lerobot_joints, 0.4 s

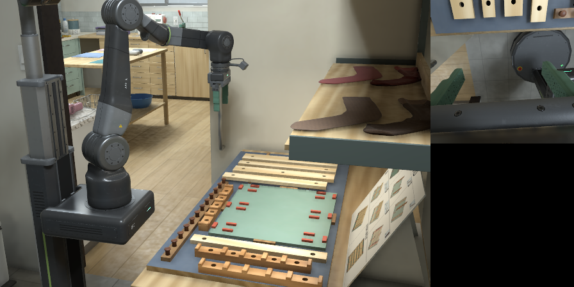R joints -56 19 80 0 80 56, 361 334 262, 0 0 -100, 0 -100 0, 110. Torso joints 444. Base. Camera 819 -1396 685, -26 92 -30, 96 26 -2
{"j1.pos": -56.2, "j2.pos": 19.5, "j3.pos": 80.3, "j4.pos": 0.0, "j5.pos": 80.3, "j6.pos": 56.2, "grip.pos": 100, "t1.pos": 444.5, "forward.pos": 0.0, "left.pos": 0.0, "turn_left.pos": 0.0}

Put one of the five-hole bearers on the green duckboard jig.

{"j1.pos": -56.2, "j2.pos": 19.4, "j3.pos": 80.3, "j4.pos": 0.0, "j5.pos": 80.2, "j6.pos": 56.2, "grip.pos": 100, "t1.pos": 444.5, "forward.pos": 7.8, "left.pos": 19.6, "turn_left.pos": -1.9}
